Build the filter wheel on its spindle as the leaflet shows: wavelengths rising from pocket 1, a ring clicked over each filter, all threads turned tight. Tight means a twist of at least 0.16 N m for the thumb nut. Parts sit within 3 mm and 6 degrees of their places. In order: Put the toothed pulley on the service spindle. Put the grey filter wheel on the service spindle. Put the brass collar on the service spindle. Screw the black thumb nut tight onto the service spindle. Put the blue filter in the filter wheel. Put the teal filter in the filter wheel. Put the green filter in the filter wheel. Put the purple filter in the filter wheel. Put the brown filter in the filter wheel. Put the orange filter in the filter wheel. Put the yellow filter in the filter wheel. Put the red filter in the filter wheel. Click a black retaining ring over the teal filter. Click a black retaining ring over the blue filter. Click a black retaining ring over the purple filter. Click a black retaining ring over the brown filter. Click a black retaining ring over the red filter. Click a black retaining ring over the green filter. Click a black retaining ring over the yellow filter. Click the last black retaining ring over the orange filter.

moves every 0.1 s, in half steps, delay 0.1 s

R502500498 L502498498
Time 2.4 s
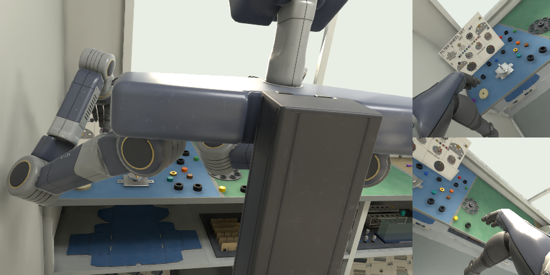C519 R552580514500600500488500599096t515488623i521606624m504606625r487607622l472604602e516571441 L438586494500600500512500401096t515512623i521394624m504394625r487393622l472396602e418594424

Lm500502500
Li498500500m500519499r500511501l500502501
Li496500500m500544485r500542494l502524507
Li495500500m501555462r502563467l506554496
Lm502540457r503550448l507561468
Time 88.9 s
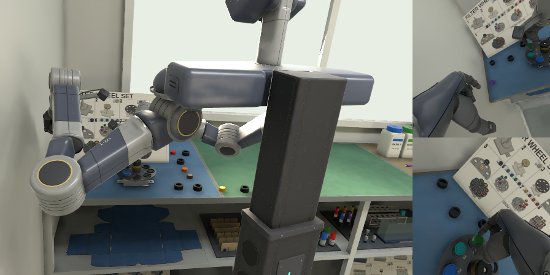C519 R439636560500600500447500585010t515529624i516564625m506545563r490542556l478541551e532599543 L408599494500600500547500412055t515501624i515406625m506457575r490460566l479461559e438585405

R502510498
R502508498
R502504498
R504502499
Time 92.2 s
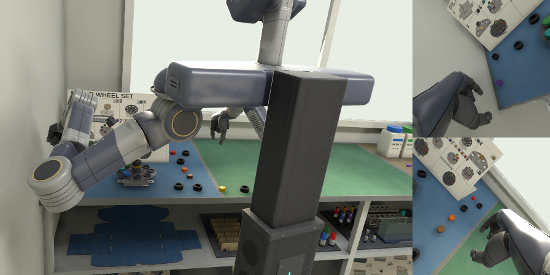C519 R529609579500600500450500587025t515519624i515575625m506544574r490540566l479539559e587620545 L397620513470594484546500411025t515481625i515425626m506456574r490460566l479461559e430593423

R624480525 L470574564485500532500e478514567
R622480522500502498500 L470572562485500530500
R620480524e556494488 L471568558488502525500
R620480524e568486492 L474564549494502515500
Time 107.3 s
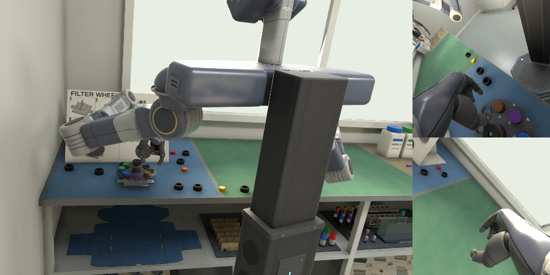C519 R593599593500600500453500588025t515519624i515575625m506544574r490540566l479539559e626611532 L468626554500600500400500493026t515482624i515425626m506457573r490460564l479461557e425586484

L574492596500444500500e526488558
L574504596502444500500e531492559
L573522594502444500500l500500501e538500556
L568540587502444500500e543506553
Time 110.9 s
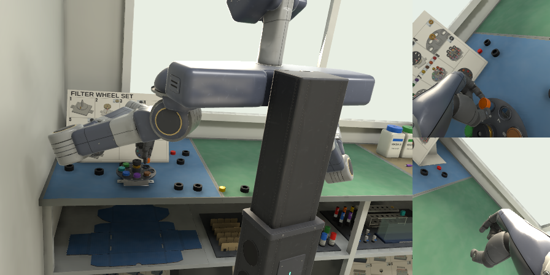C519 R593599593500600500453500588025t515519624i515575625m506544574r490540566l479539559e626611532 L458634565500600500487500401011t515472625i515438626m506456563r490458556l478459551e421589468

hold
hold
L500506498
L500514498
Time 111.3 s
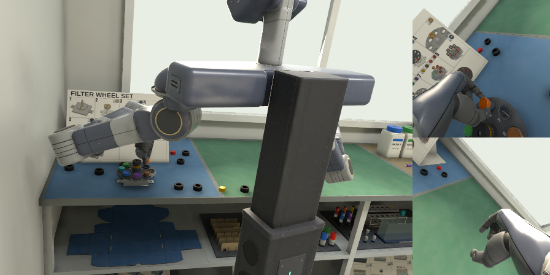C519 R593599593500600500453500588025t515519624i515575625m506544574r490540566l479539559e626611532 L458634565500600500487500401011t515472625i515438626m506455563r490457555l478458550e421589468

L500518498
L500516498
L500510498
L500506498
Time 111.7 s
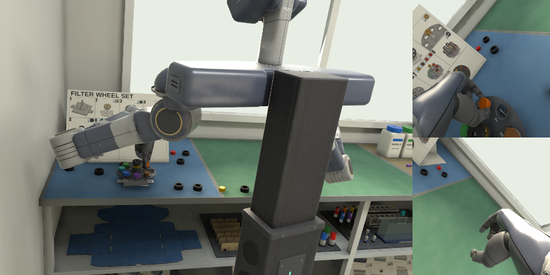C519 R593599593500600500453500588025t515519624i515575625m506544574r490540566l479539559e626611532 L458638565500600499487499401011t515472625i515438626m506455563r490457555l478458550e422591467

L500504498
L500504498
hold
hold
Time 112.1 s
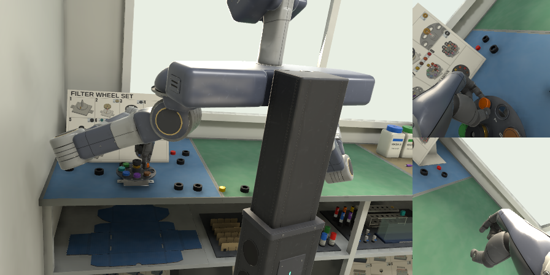C519 R593599593500600500453500588025t515519624i515575625m506544574r490540566l479539559e626611532 L458638565500600500487500401011t515472625i515438626m506455563r490457555l478458550e422591467

Lt501490497i502510497
L501500496500502500500t500497499i500504499
Lt500501500i500499500
L500498498500502500500t500502500i500498500
Lt500503500i500497500
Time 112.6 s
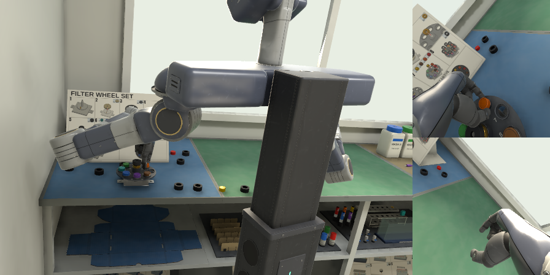C519 R593599593500600500453500588025t515519624i515575625m506544574r490540566l479539559e626611532 L458638565500600500485500401014t515474624i515436626m506455563r490457555l478458550e422591467

L500494498t500504500i500496500
L500478498502498500500t500509500i500488499m500502504r500502504l500501503
L509464497502496500500t500506500i500491500m500501504
L540472492500492500500t500503500i500494500m500501508r500502507l501502506e499490518
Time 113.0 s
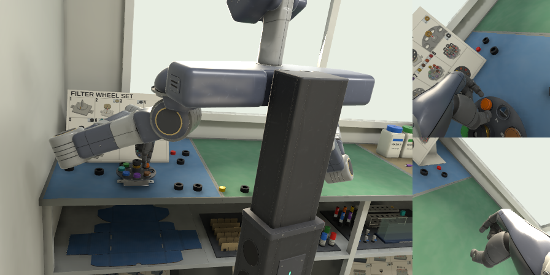C519 R593599593500600500453500588025t515519624i515575625m506544574r490540566l479539559e626611532 L458634565500600500487500401025t515481624i515426625m506456566r490458558l478459553e421590468

L579488486500486500500m500501507r500500504l501501503e509504534
L602502483500482500500m500500506r500500502e523522546
L614510483500480500500r500500502l500500502e536532558
L616514481500480500500m500500502e544532567
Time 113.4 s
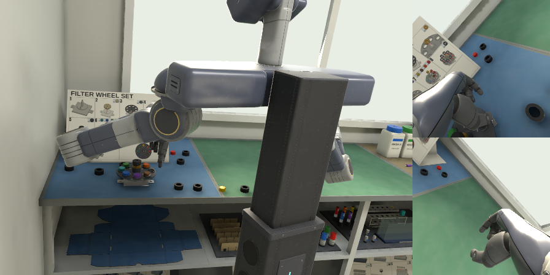C519 R593599593500600500453500588025t515519624i515575625m506544574r490540566l479539559e626611532 L479634562500600500499500400026t515481624i515425626m506456573r490459563l478460556e426593477

L616516481500480500500m500500501r500500502e553532575
L616516481500480500500r500500502l500500502e565532579
L616516481500482500500e577530578
L616516481500482500500r500501501e586526576
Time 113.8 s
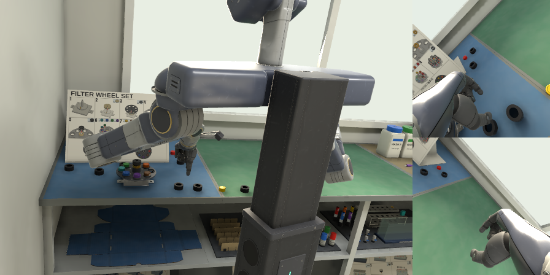C519 R593599593500600500453500588025t515519624i515575625m506544574r490540566l479539559e626611532 L504638558500600500513500401026t515481624i515425626m506457574r490459565l478461559e440600493

L614518481500480500500r500501501l501500501e594520571
L604518481500482500500e592516560
L590516483500486500500e584512545
L563518487500490500500e561510527
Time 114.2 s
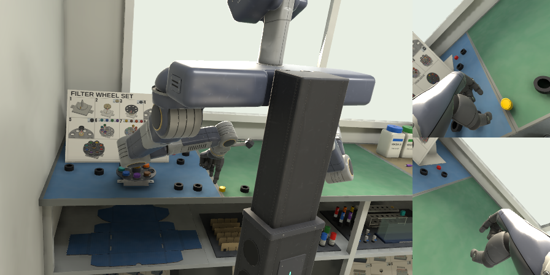C519 R593600593500600500453500588025t515519624i515575625m506544574r490540566l479539559e626611532 L527642555499600500526500404026t515481624i515425626m506457574r490460566l479461560e460604507

L538518492500494498500e537508512
L515512496
hold
hold
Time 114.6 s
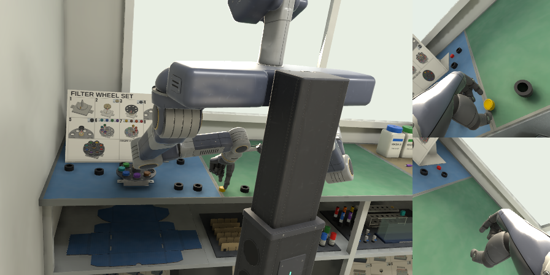C519 R593599593500600500453500588025t515519624i515575625m506544574r490540566l479539559e626611532 L532644554500600500529500404026t515481624i515425626m506457574r490460566l479461560e465605508

L501498496
L501500496t500496500i500505500
L500510498502498500500t500495500i500506500
L500522498t500495500i500506500
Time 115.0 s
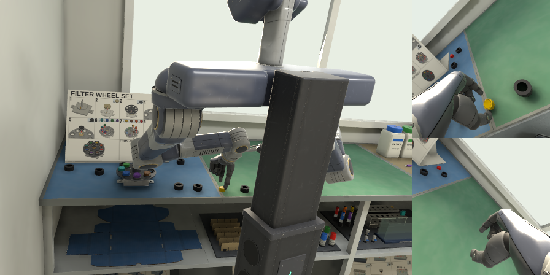C519 R593599593500600500453500588025t515519624i515575625m506544574r490540566l479539559e626611532 L532645554500600500530500404021t515479624i515428626m506457574r490460566l479461560e465606508

L501524496500500500500t500496500i500506500
L499520496t500496500i500506500
L498510498t500496500i500506500
Lt500495500i500506500
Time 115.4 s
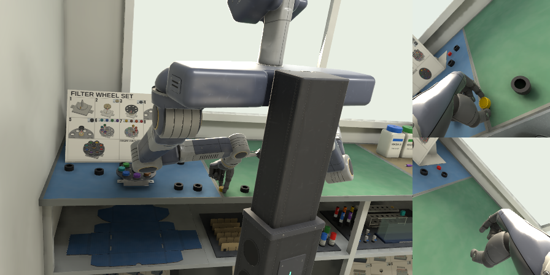C519 R593599593500600500453500588025t515519624i515575625m506544574r490540566l479539559e626611532 L532650554500600500530500405013t515474625i515435626m506457574r490460566l479461560e465607506

Lt500495500i500507500
Lt500497499i500505498
Lt500492498i501510497m500500498r500499498l500500498
L498496498t501487496i502513495m500500497r500500497
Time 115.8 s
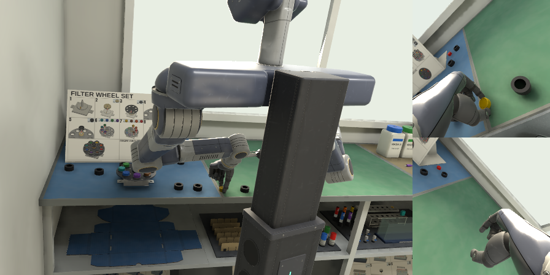C519 R593600593500600500453500588025t515519624i515575625m506544574r490540566l479539559e626611532 L532650554500600500530500404012t515473625i515438626m506456574r490460566l479461559e465607506

L498478498t501486496m500500497r500500497l501500497
L494456497t501485496i502514496m500500497r500500497e498482514
L476438500500494500500m500500497r500500497l501500498e486476514
L448430506500490500500m500500497r500500497l500500498e471478506
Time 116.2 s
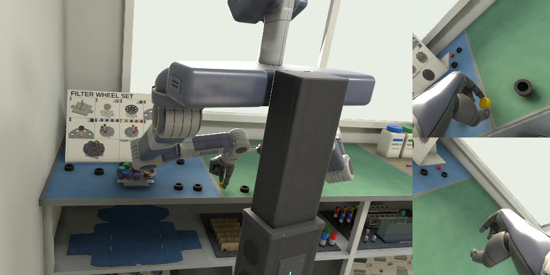C519 R593599593500600500453500588025t515519624i515575625m506544574r490540566l479539559e626611532 L530641554500600500531500405010t515472624i515438626m506456570r490460562l479460556e463604508

L418442510500488500500m500500497r500500497l500500498e449484486
L393460512500488500500e432488467
L382476515500486500500m500500497r500499497l500499498e426494454
L381488514500486500500e431496447
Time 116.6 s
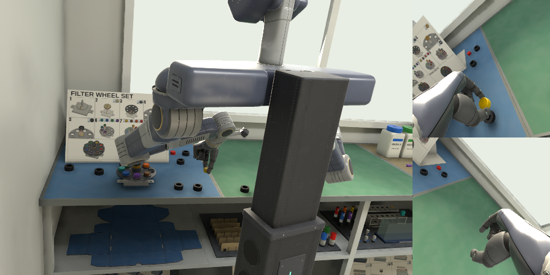C519 R593600593500600500453500588025t515519624i515575625m506544574r490540566l479539559e626611532 L509632557500600500540500408011t515472624i515438626m507456567r490460559l479460554e450602502

L381494514500488502500m500500497l500499498e436496442
L381496514500488502500e442494441
L381496514500486500500m500499498r499499499l500499498e448494442
L378496516502486500500e456492445
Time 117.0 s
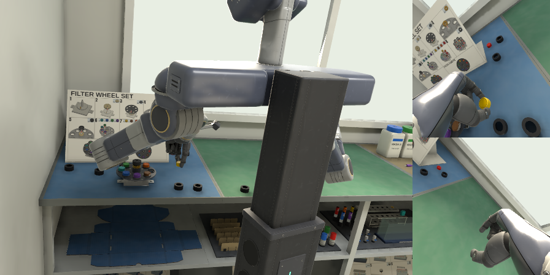C519 R593600593500600500453500588025t515519624i515575625m506544574r490540566l479539559e626611532 L483631561500600500549500413011t515472624i515438626m507456564r490459557l479459552e437601489

L378498516502486500500e463492448
L382498515500486500500r500499499e470490455
L393500512500488502500e477490464
L405502510500490502500e482492471
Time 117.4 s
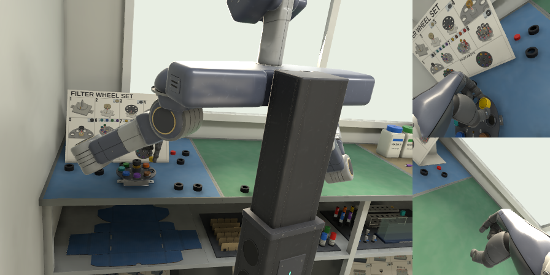C519 R593599593500600500453500588025t515519624i515575625m506544574r490540566l479539559e626611532 L457631565500600500557500418011t515472624i515438626m507455563r490458556l478458551e430599479

L434510506500492500500e491498480
L463516505e498502488
L486512500502498500500
hold
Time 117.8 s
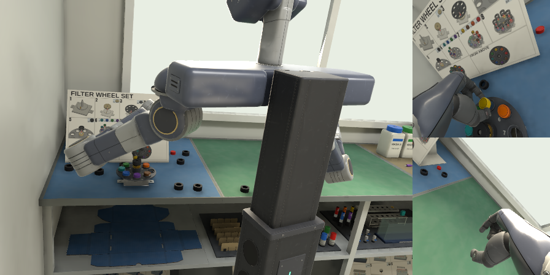C519 R593599593500600500453500588025t515519624i515575625m506544574r490540566l479539559e626611532 L447634566500600500560500420011t515472624i515438626m507455563r490458556l478458551e429599475

hold
hold
L500508500
L500518502
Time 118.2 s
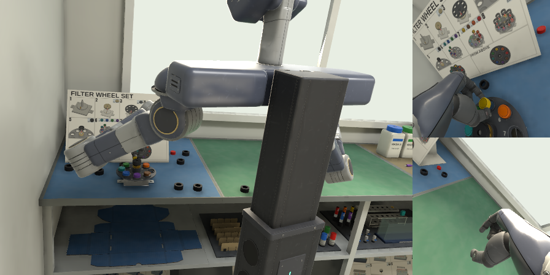C519 R593599593500600500453500588025t515519624i515575625m506544574r490540566l479539559e626611532 L447634566500600500561500420011t515472624i515438626m507455563r490458556l478458551e429599475

L500520500
L498514498
L498510498
L500508498
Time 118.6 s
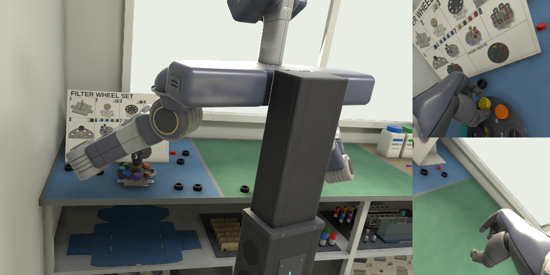C519 R593599593500600500453500588025t515519624i515575625m506544574r490540566l479539559e626611532 L447638567500600500560500420011t515472624i515438626m507455563r490458556l478458551e430601474

L500506498
L500504498
hold
hold
R479506505e503496505 Lt500493499i501507498
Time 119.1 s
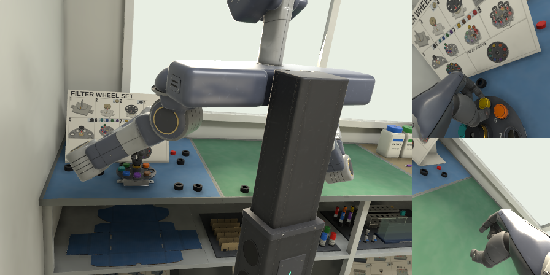C519 R593599593500600500453500588025t515519624i515575625m506544574r490540566l479539559e626611532 L447639567500600500561501420011t515472624i515438626m507455563r490458556l478458551e430601474

R455514513e505494509 L500500498500502500500t501500500i500501500
R430524522500498498500e491498519 Lt500501500i500499500
R413532527500496500500e471502530 L498498498t500502500i500497500
R398536533500494500500e462506537 Lt500503500i500496500
